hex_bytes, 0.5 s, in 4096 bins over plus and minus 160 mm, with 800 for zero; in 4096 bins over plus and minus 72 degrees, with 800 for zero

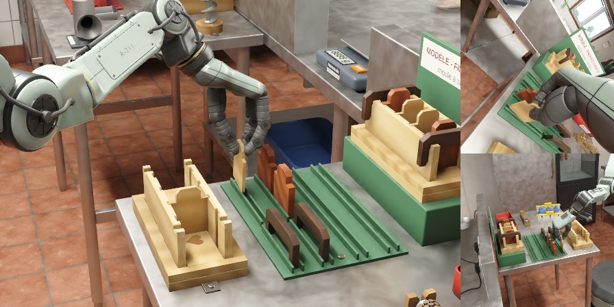R 15 598 1216, 9 97 -24, 95 0 32, 1, tips 20 45 149, 27 66 150, 5 64 151, -16 59 146. Base. Camera 694, 0 45 89, 100 0 0

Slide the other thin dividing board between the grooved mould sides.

66D6D5529784807653FFF8048127F78067DB7EE8037E77EF800800800800800800
